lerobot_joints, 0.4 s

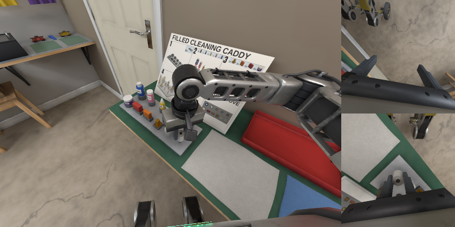R joints 77 29 -82 121 81 -97 77, 331 -60 65, 0 1 -100, -23 97 1, 27. L joints -64 83 91 122 102 -115 27, 273 419 205, 0 0 -100, 0 100 0, 110. Torso joints 344. Base. Head -5 48. Camera 119 -7 415, 67 -6 -74, -9 -100 0
{"right_j1.pos": 77.0, "right_j2.pos": 28.6, "right_j3.pos": -81.6, "right_j4.pos": 120.7, "right_j5.pos": 81.3, "right_j6.pos": -97.1, "right_j7.pos": 77.3, "right_grip.pos": 24, "left_j1.pos": -63.8, "left_j2.pos": 82.5, "left_j3.pos": 91.3, "left_j4.pos": 122.0, "left_j5.pos": 102.4, "left_j6.pos": -114.8, "left_j7.pos": 27.1, "left_grip.pos": 100, "t1.pos": 343.7, "forward.pos": 0.0, "left.pos": 0.0, "turn_left.pos": 0.0, "pan.pos": -4.9, "tilt.pos": 48.0}

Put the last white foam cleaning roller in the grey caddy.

{"right_j1.pos": 76.1, "right_j2.pos": 28.9, "right_j3.pos": -82.5, "right_j4.pos": 120.6, "right_j5.pos": 79.9, "right_j6.pos": -96.3, "right_j7.pos": 77.1, "right_grip.pos": 22, "left_j1.pos": -63.8, "left_j2.pos": 82.5, "left_j3.pos": 91.4, "left_j4.pos": 122.0, "left_j5.pos": 102.4, "left_j6.pos": -114.8, "left_j7.pos": 27.2, "left_grip.pos": 100, "t1.pos": 343.7, "forward.pos": 0.0, "left.pos": 0.0, "turn_left.pos": 0.0, "pan.pos": -5.0, "tilt.pos": 48.0}
